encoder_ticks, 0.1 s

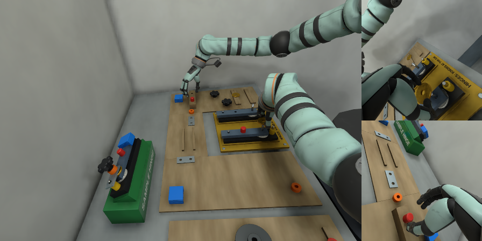R joints 30 52 -5 66 96 -78 -20, 542 -465 72, 0 0 -100, 87 50 0, 39, tips 13 13 105, 21 66 105, 6 65 106. L joints 71 4 -78 87 76 -60 22, 308 -214 76, 0 0 -100, 0 100 0, 21, tips 14 -16 91, 14 -61 91, 5 -38 53. Torso joints 286. Base. Camera 528 300 501, 8 -79 -60, -99 -2 -11
2385,2641,1994,2795,3140,1165,1821,39,13,13,105,21,66,105,6,65,106,2861,2096,1163,3035,2916,1368,2304,21,14,-16,91,14,-61,91,5,-38,53,286,0,0,2048

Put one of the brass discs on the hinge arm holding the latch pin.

2385,2639,1994,2791,3139,1167,1816,39,13,14,105,21,66,105,6,66,106,2859,2097,1165,3034,2922,1371,2298,6,14,-20,89,15,-56,90,5,-38,53,286,0,0,2048
